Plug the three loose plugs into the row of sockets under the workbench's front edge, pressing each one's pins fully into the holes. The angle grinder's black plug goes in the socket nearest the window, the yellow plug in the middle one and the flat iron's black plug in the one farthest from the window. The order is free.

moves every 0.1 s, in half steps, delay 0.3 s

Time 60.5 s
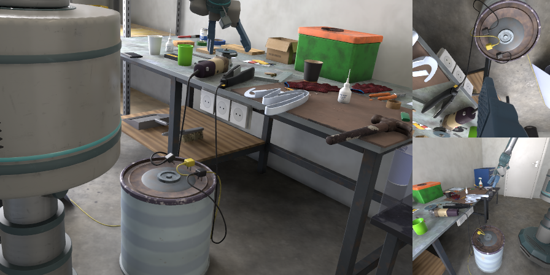C522 R510552556498589546400498500090e478412488

R499502518
hold
R498496499503500499500
hold
hold
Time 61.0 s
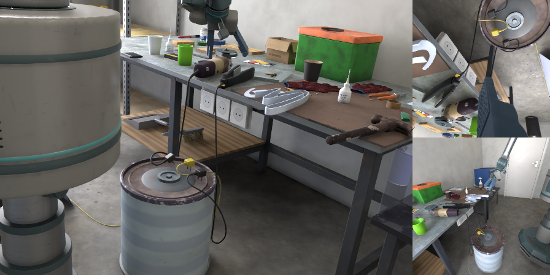C522 R510556567499584554400500499090e479420494

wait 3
R497494496
hold
hold
R497498498
hold
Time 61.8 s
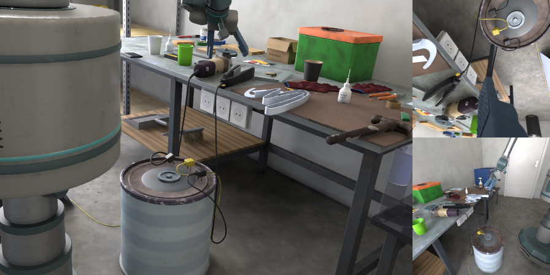C522 R510556566499584554400500499090e479420494

hold
R497502498
R497510498e501516503
R498520499e499528502
R499530497e500538500
R499538497e501544503
R497546498e503550506
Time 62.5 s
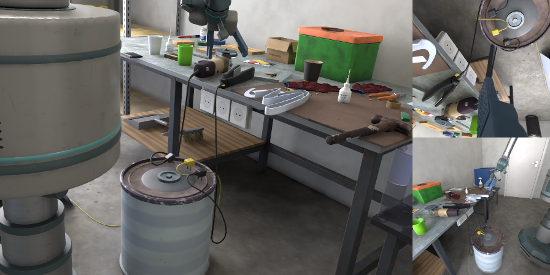C522 R509557566499584554400500499090e479421494

R497546498e503550506
R498540499e501546503
R499540497e501546503
R497536496e499544502
R497540498e501546503
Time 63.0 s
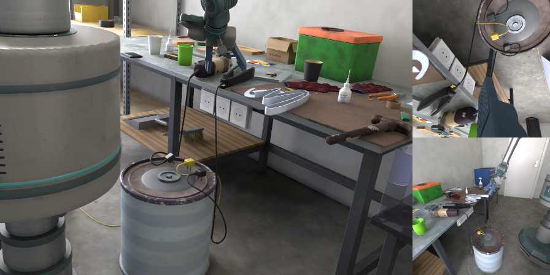C522 R509569566499584554400500499090e480432495

R498538499e501546503
R498540499e501546503
R498536499e499544502
R497540498e499544502
R497540498e501546503
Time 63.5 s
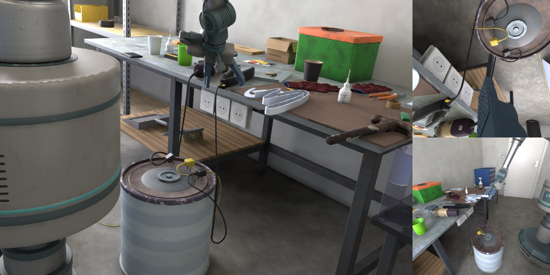C522 R509580566499584554400500499090e480443495

R497538496e501544503
R499538497e501544503
R498536499e499542502
R498540499e501546503
R498538499e501544503
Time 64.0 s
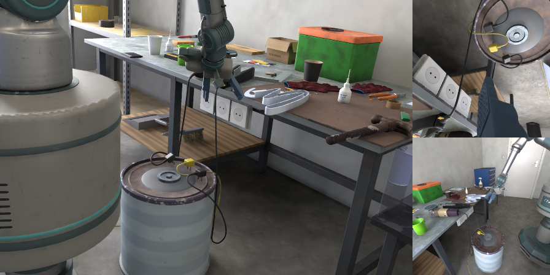C522 R509591566499584554400500499090e480455495

R499536497e501542503
R498532499e500538500
R498534499e499542502
R498538499e499544502
R498538499e499544502
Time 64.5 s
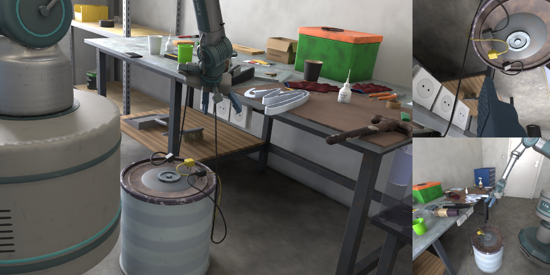C522 R509602566499584554400500499090e480466495

R499532497e498538499
R497522496e497530498
R498510499e498518499
hold
R498498499
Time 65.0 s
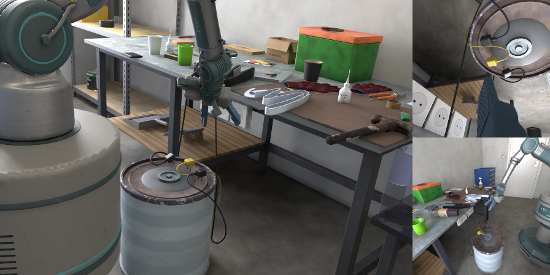C522 R509613566499584554400500499090e479476494

hold
hold
hold
R496504503495502502460
R495508504491506504500
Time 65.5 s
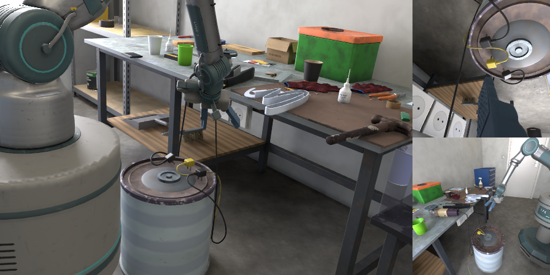C522 R509614566499584554400500499090e479478494

R495514509488510505500
R495518513489512503500
R495520518490512501500
R495520518490514501500
R495522518491516500500
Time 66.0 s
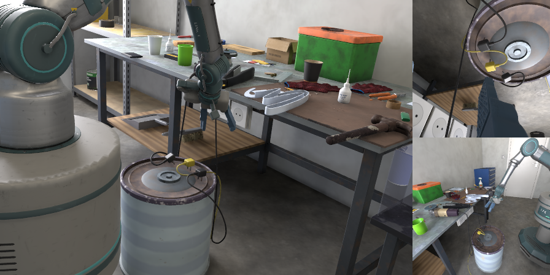C522 R509616567499587549400497503066e478480496

R494524519494516499500
R494522519496516500500
R495522518496516500500
R495520518496514500500
R495520518497514501500
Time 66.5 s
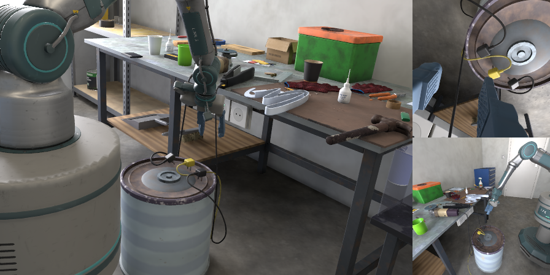C522 R508623573504591542401497517050e475485502

R495520518499514502500
R493520517499514502500
R493518517496514503500
R495518518496514503500
R493520517498514503500
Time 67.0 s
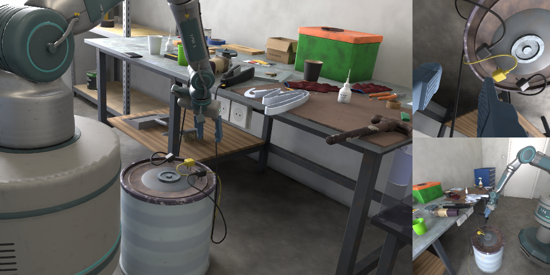C522 R507629578508592538405496530050e473492507

R492520518497514505500
R493522517495514504500
R496522516495514504500
R494522515493514505500
R494520515491516504500
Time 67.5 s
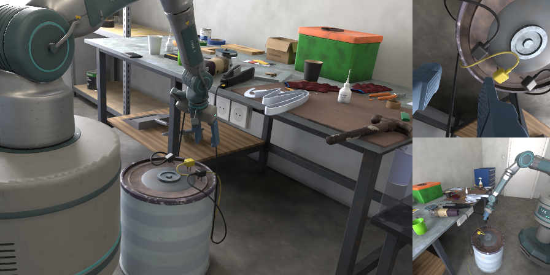C522 R505636584509594534410494542050e471499512

R495524513489518503500
R496526511489522503500
R496528511487524502500
R495530509486526501500
R497528505486526501500
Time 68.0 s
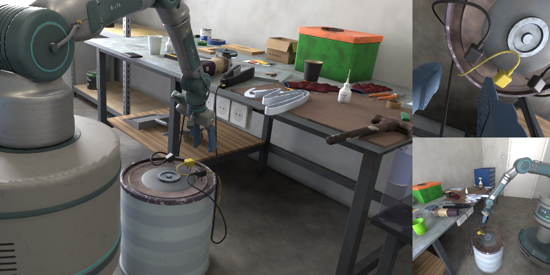C522 R504643589510597523418494557050e469511517

R497524505488524500500
R497516505493518501500
R496510503496510500500
hold
R498500499500502500500
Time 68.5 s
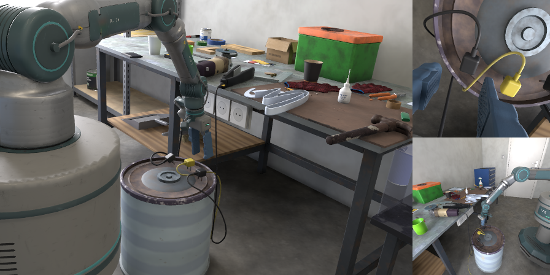C522 R503651591511599510432500573050e466523520

hold
R499498497500500500500
hold
R502506497
R505520496499498502500
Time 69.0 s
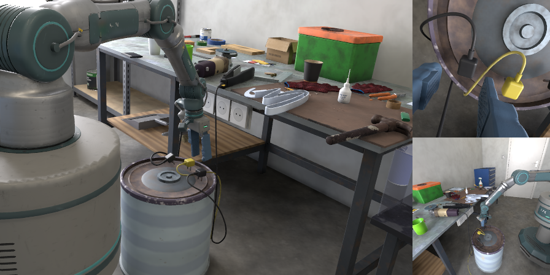C522 R503653591511599507436502577050e466527521

R507534492
R507542492499500502500
R507538495
R505534498
R504526497502500501500
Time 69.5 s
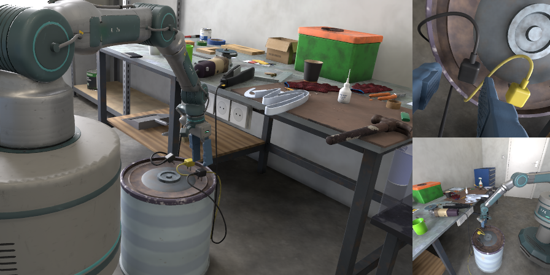C522 R504659590510599506435502576050e467532520

R502524497502500501460
R504514497500500500460
R501508498500500500460
R501502498501500498464
hold
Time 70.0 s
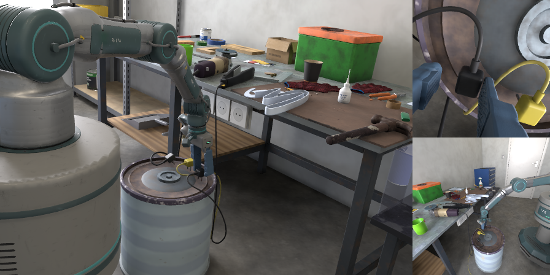C522 R506668590509599506435501576045e468542519

hold
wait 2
R497494496
R497488496502500501500
R495474497504498500500
R493462496511496501500
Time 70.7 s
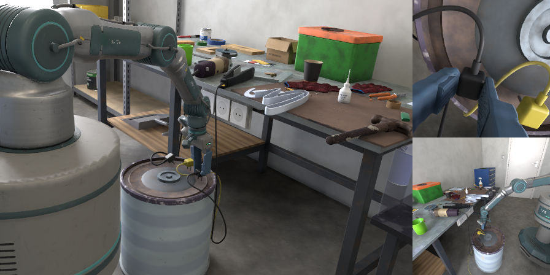C522 R506668590510599506435501576028e468543519

R492456498517496503500
R494456499524498502500
R496458500530498496500
R500460500529500489500
R503462499528498483500
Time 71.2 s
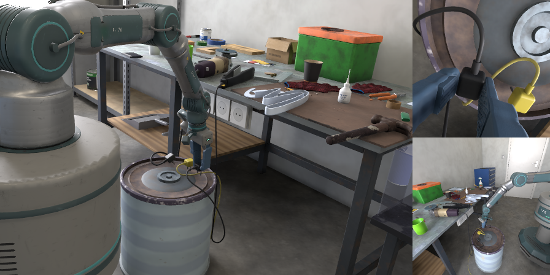C522 R505661589508598516434493574028e469531519

R502460501526496478500
R503460499523496471500
R504460497521498470500
R508460493519504470500
R508458498518510467500
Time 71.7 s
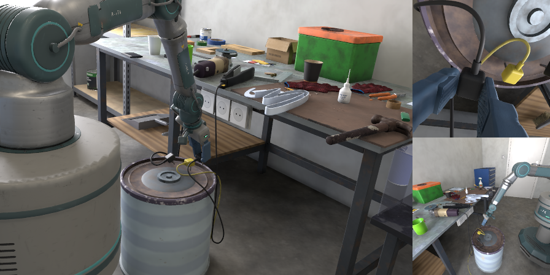C522 R505650590521588541430484570028e469514517

R507458495515514465500
R506458494512514466500
R506456494512512466500
R507454495514510467500
R505454496518506469500
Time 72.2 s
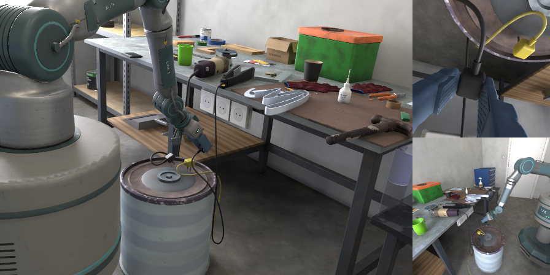C522 R507640589548571552431494572028e462508519

R504452497521504470500
R503452499524502472500
R504454500524500472500
R510460506525498471500
R517464514525498471500
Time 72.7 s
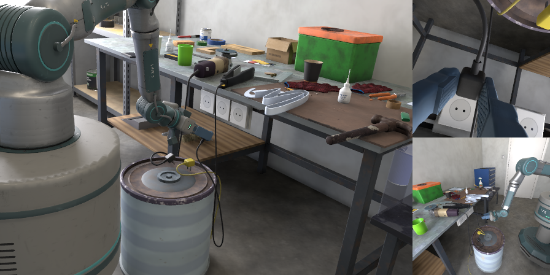C522 R509628588569545557436501577028e455509522

R528470524527498472500
R538472535527498472500
R547478540524500472500
R550482542524500474500
R545484539521498475500
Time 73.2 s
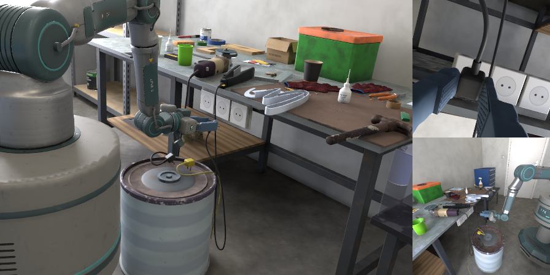C522 R515618593576509565435501576028e457522524

R537486532519498478500
R525488521513498484500
R514492512508500490500
R508494507
R502496501501500498500
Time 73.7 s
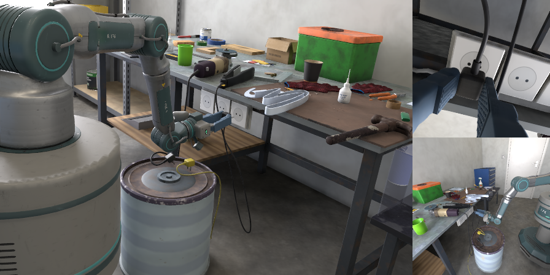C522 R526615602575483564435500576028e461539522

hold
hold
hold
hold
R500496500
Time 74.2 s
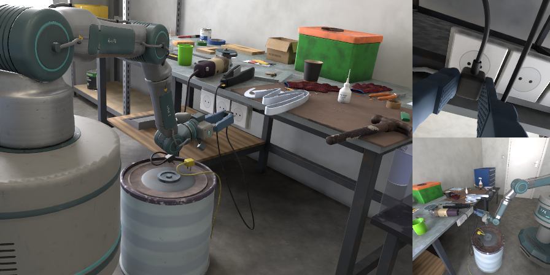C522 R528614603575479563435501576028e462543522

R499496502
hold
hold
hold
hold
